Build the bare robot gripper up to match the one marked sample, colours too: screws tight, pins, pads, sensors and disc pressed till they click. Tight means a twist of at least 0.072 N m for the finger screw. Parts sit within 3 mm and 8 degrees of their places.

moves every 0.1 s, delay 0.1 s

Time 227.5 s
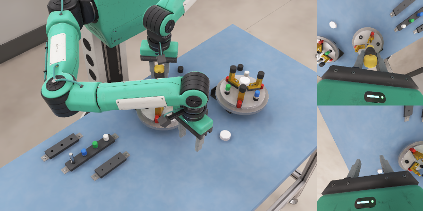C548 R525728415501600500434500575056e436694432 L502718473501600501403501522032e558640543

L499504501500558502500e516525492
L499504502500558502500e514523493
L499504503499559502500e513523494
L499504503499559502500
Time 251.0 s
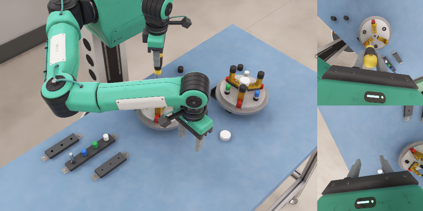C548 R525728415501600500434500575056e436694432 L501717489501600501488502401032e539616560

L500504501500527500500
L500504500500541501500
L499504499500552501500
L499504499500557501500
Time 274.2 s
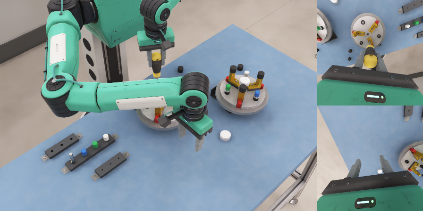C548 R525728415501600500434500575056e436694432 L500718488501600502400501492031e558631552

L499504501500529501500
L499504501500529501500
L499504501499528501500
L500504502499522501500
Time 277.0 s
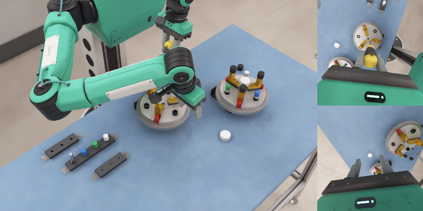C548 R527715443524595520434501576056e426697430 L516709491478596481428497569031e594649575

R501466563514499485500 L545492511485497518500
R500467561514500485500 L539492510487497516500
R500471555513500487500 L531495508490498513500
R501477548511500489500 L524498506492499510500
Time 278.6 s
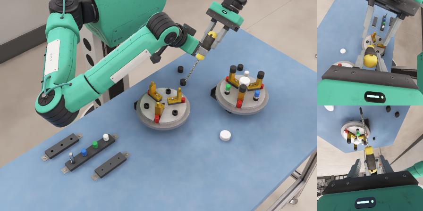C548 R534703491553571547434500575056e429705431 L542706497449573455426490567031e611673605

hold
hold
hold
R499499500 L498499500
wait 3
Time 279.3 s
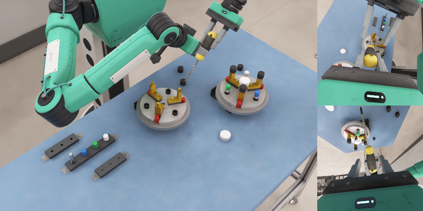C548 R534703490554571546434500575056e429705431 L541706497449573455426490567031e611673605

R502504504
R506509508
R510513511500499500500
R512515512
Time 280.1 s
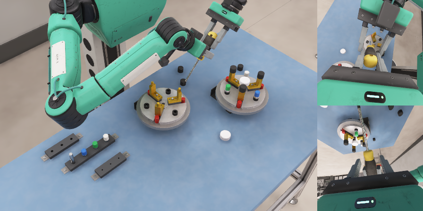C548 R541711496553571547434500575056e435709432 L542706497449573455426490567031e611673605

hold
R499499501500500500460
R499499501500500500460
R499499501500500500460
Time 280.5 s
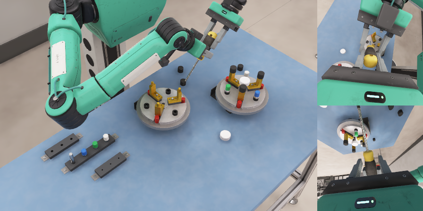C548 R541711496553571547434500575031e435709432 L541706497449573455426490567031e611673605

R499499501500500500469
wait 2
L499499501499500500525
hold
L499500501500500500500
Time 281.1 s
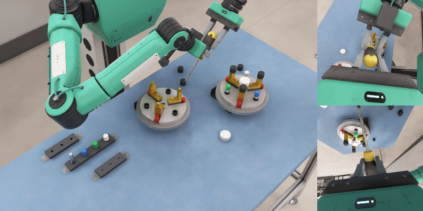C548 R541711496553571547434500575031e435709432 L541706497449573454426490567046e611673605

hold
L501497502
L504492505
L509484510
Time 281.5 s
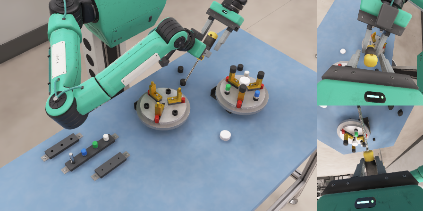C548 R541711496553571547434500575031e435709432 L542705497449573455426490567056e612673605

L514477515e500496517
L515476516e499495517
L512480513
R499501498499499500500 L508488511501501499500
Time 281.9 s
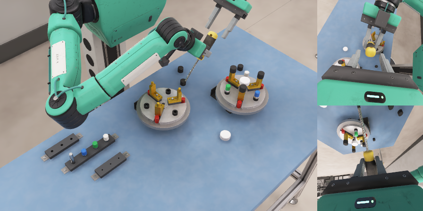C548 R541711496553571547434500575031e435709432 L549695503449573454426491567056e611671613

R499505494497497500500 L504498510502501497500
R499514488493494500500 L502509515505501493500
R499523481487490499500 L502520525509502488500
R500532474483485499500 L502529536513504483500
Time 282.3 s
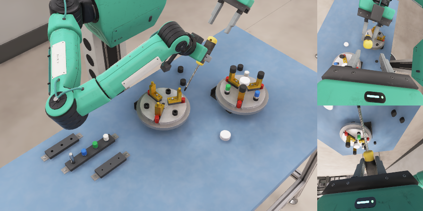C548 R541716492550574545429506570031e435710432 L551697509454579459427492568056e611671616

R500541467479480501500 L504535545516505478500e495485505
R500547462477476502500 L505535547517505477500
R500548459477474502500 L505532545517505478500
R500548458478473503500 L505527538515505482500
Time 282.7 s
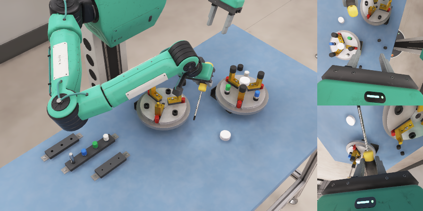C548 R541737475535588532409524533031e436713433 L553714530483597485431499572056e609665619

R500548458478471505500 L504523530512504486500
R500546459480471506500 L502517521509502490500
R500544459482471507500 L500511514506501494500
R500542462484472508500 L499506508503501497500
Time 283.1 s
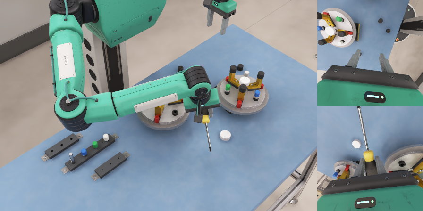C548 R542758456516597516403518484031e441715434 L555722539499600499434500575056e609663617

R500537467487476508500
R500531474490480506500
R499525479492484505500
R499518486494489504500
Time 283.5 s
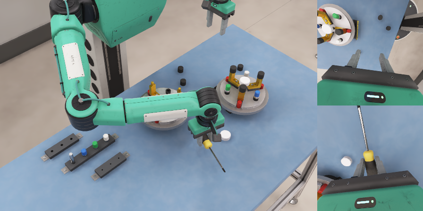C548 R542773444503600504412504453031e447716436 L555723540500600500434500576056e609663616

R499511492497493502500
R500505496498496501500
hold
R499499500
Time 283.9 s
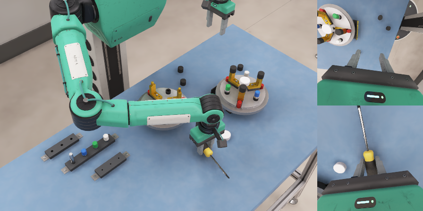C548 R542777441500600500416500446031e449716436 L555723540499600500434500576056e609663616

hold
hold
R500500501
R500502501
R499504501
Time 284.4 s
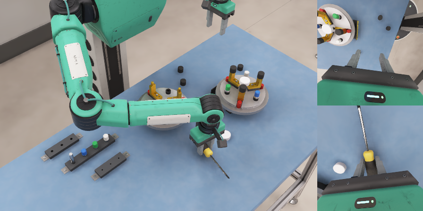C548 R542777441500600500415500447031e449717436 L555723540499600500434500576056e609663616

R499504500
R499504500
R499504500
R499504501
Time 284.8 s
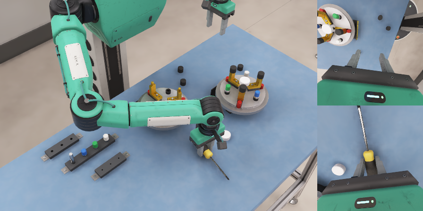C548 R542779441500600500415500447031e449717436 L555723540499600500434500575056e609663616

R500504501
R499503500
R499499500
hold
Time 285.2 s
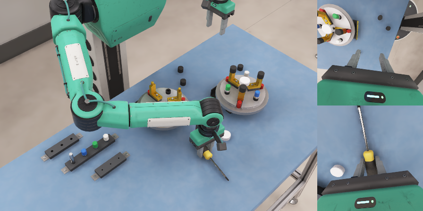C548 R542781441500600500415500447031e449718437 L555723540500600500434500576056e609663616

hold
hold
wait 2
R499499500500500500517
hold
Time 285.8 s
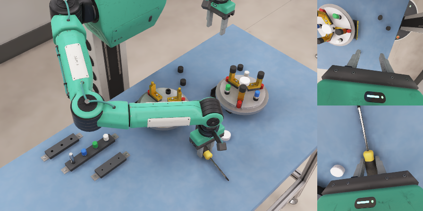C548 R542781441500600500415500447032e449718437 L555723540499600500434500576056e609663616

hold
hold
R499496501
R499490501
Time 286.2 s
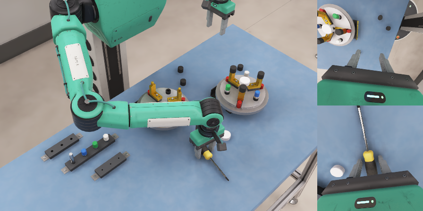C548 R542781441500600500415500447048e449718437 L555723540499600500434500576056e609663616

R498481500
R494470500
R484465499500501500500
R462472497
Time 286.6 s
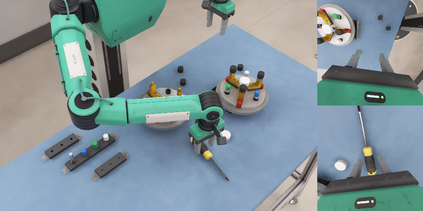C548 R540771441500600500415500447048e448714436 L555723540499600500434500576056e609663616

R443483495500501500500
R434491493500502500500
R431495493501502500482
R431497494501502501500
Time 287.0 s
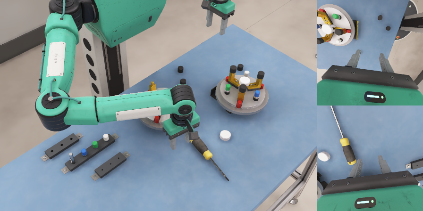C548 R512764438501600500414501449047e419710431 L555723540499600500434500576056e609663616

R431498494500502501500
R432497494500502501500
R431495494
R432494494501502500500
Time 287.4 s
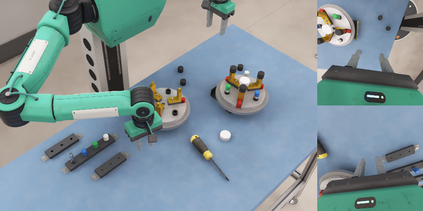C548 R483762435500600500413500451030e389707436 L555723540499600500434500575056e609663616

R432493494
R431493494500502501500
R433493494500502501500
R436495494500502501500
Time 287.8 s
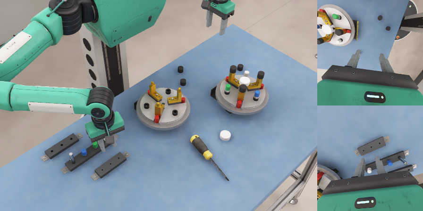C548 R453760432501600500411500454030e361702450 L555723540499600500434500575056e609663616

R442498495
R451501496500501501500
R462502497500501500500
R475501499
